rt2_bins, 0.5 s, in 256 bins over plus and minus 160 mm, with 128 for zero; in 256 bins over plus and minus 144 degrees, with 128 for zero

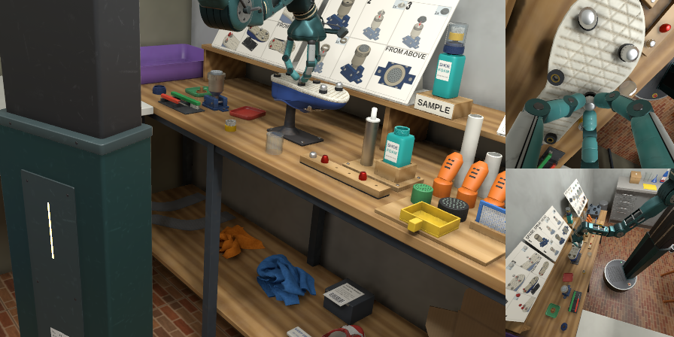R 622 -50 187, 0 0 -100, -97 26 0, 14, tips 0 -15 152, 13 8 152, -13 8 152. Base. Camera -696 -640 504, 81 44 -38, 50 -86 6

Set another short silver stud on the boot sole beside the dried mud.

0 128 129 125 128 129 117 255 128 128 128 127 128 127 129 128 127 128 128 128
